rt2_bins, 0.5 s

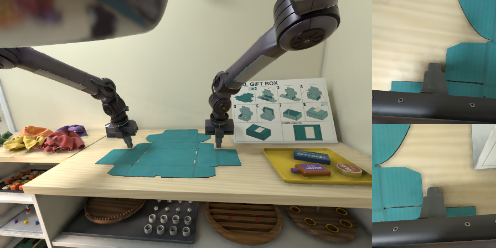R 658 -186 15, 38 1 -92, 1 -100 0, 0. L 653 218 15, 38 0 -93, 1 -100 0, 0. Base. Camera -59 -157 304, 95 14 -26, 13 -99 -5

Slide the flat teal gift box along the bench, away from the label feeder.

0 117 134 131 128 132 128 254 117 122 130 127 132 128 254 128 128 128
